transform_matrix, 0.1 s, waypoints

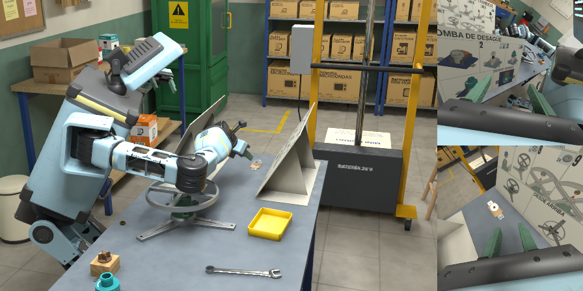R 592 25 106, 55 52 -66, 68 -74 -2, 35. L 281 315 301, 28 -85 -45, -86 -43 28, 77. Base. Camera 361 -1781 847, 6 93 -36, 100 -7 0
right matrix: 0.494 0.677 0.545 0.592 0.434 -0.735 0.521 0.025 0.754 -0.021 -0.657 0.106; gripper: 0.035
left matrix: 0.429 -0.860 0.276 0.281 -0.312 -0.427 -0.849 0.315 0.848 0.278 -0.452 0.301; gripper: 0.077
base: 0.000 0.000 0.000

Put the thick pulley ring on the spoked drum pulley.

right matrix: 0.423 0.822 0.381 0.629 0.559 -0.567 0.605 0.110 0.713 -0.043 -0.700 0.097; gripper: 0.044
left matrix: 0.428 -0.860 0.277 0.282 -0.308 -0.427 -0.850 0.315 0.850 0.279 -0.448 0.301
